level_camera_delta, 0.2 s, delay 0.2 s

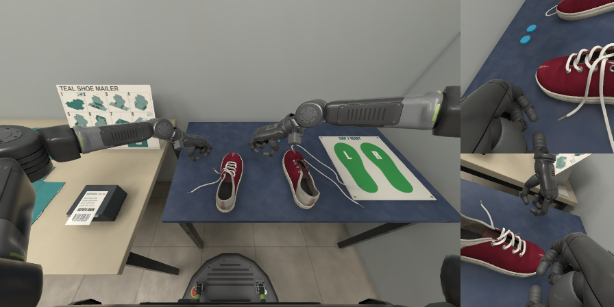R 113 433 372, -4 100 -8, -88 0 47, 6, tips 17 32 106, 18 62 108, 6 44 74, -10 40 66, -21 39 60. L -123 523 425, 12 98 -14, -79 1 -61, 6, tips 17 -32 106, 18 -62 108, 6 -43 74, -10 -40 66, -21 -39 59. Base. Head 0 46. Camera 601, 0 76 65, 100 0 0

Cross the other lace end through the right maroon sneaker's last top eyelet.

R499500500500500500501t500500500i500500500m500500500l500500500 L436468461508518506499t500500500i500500500r500500500l501500499 B500500500
